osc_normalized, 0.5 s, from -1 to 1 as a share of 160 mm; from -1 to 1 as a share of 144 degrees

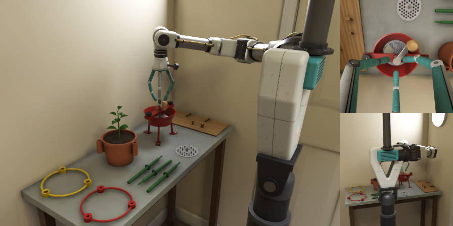R 619 -330 1016, 0 0 -100, 49 87 0, 36, tips 0 -24 200, 21 13 199, -22 12 200. Base. Camera -114 751 1488, 49 -78 -38, -84 -54 2

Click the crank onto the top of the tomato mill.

[0.000, -0.003, -0.115, -0.001, 0.000, -0.160, 0.59, 0.000, 0.000, 0.000, 0.000, 0.000, 0.000, 0.000, 0.000, 0.000, 0.000, 0.000, 0.000]
